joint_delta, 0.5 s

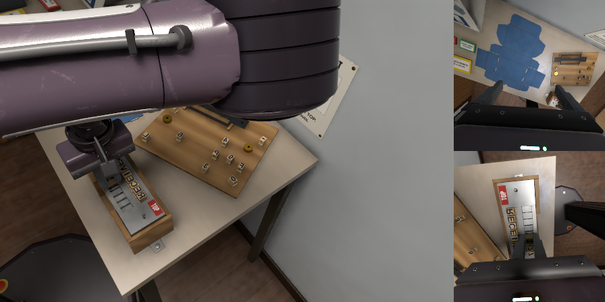R joints 99 40 -126 137 -64 -17 -78, 275 -152 107, 0 0 -100, -98 21 0, 15. L joints 134 13 -133 73 -76 49 144, 571 153 396, 0 0 -100, 9 -100 0, 110. Torso joints 790. Base. Camera 145 -501 635, 51 34 -79, 64 -76 8

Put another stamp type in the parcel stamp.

R460499499476509470478485 L500500500501500500500500 B500500500
